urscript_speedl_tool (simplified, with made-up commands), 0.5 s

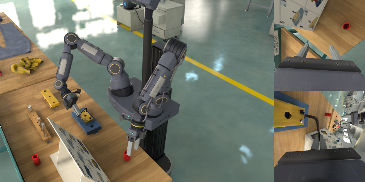R -333 951 1092, 59 46 -66, 46 -87 -20, 5. L -4 906 778, -17 91 -39, 41 42 81, 70. Base. Camera 1087, 1 58 81, 100 -2 0

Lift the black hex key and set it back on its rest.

right: speedl(in_tool([-0.001, -0.089, -0.071, -0.02, 0.08, -0.05]), a=5)
right: rq_move(255)
left: speedl(in_tool([0.001, 0.000, 0.000, 0.00, 0.00, 0.00]), a=5)
left: rq_move(93)
set_base([0.000, 0.000, 0.000])
